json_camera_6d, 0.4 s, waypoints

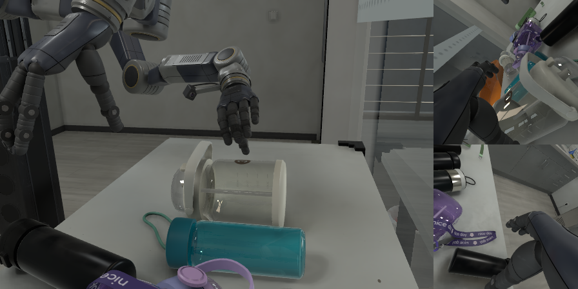R -173 -15 446, 3 96 29, -73 22 -65, 96, tips 15 -12 123, 21 106 124, 4 106 125, -13 107 122, -28 104 102. L 44 13 691, 24 95 -18, 22 13 97, 96, tips 15 34 108, 21 -127 109, 4 -127 111, -13 -129 107, -30 -122 88. Camera 342, -3 -96 -29
{"right": {"position": [-0.173, -0.015, 0.446], "rotation": [0.682, 0.196, -0.704, -0.730, 0.222, -0.646], "gripper": 0.096, "thumb": [0.015, -0.012, 0.123], "index": [0.021, 0.106, 0.124], "middle": [0.004, 0.106, 0.125], "ring": [-0.013, 0.107, 0.122], "little": [-0.028, 0.104, 0.102]}, "left": {"position": [0.044, 0.013, 0.691], "rotation": [-0.946, 0.270, 0.178, 0.219, 0.131, 0.967], "gripper": 0.096, "thumb": [0.015, 0.034, 0.108], "index": [0.021, -0.127, 0.109], "middle": [0.004, -0.127, 0.111], "ring": [-0.013, -0.129, 0.107], "little": [-0.030, -0.122, 0.088]}}

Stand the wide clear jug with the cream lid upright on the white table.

{"right": {"position": [-0.173, -0.015, 0.446], "rotation": [0.682, 0.195, -0.705, -0.731, 0.222, -0.646], "gripper": 0.096, "thumb": [0.015, -0.012, 0.123], "index": [0.021, 0.106, 0.124], "middle": [0.004, 0.106, 0.125], "ring": [-0.013, 0.107, 0.122], "little": [-0.028, 0.104, 0.102]}, "left": {"position": [0.043, 0.064, 0.686], "rotation": [-0.945, 0.270, 0.186, 0.229, 0.136, 0.964], "gripper": 0.096, "thumb": [0.015, 0.029, 0.112], "index": [0.021, -0.123, 0.113], "middle": [0.004, -0.124, 0.114], "ring": [-0.013, -0.125, 0.109], "little": [-0.029, -0.121, 0.089]}}
